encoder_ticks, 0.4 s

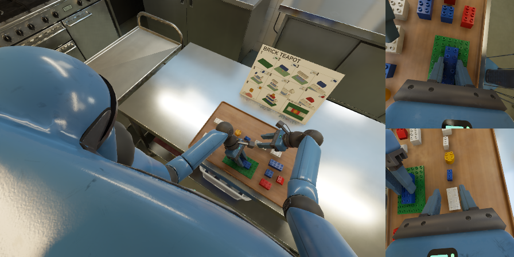R joints -4 29 55 39 -85 87, 589 -35 914, -4 63 -78, 100 6 0, 46. L joints -13 4 86 35 -82 101, 451 -1 881, 1 -59 -81, -100 -1 -1, 30. Torso joints 788. Base. Camera 78 38 1697, 41 28 -87, 57 -82 0
1998,2381,2674,2494,1080,3039,46,1902,2097,3031,2450,1110,3198,30,788,0,0,2048

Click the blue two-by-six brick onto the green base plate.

1998,2391,2653,2495,1087,3034,46,1896,2104,3001,2440,1122,3195,0,786,0,0,2048
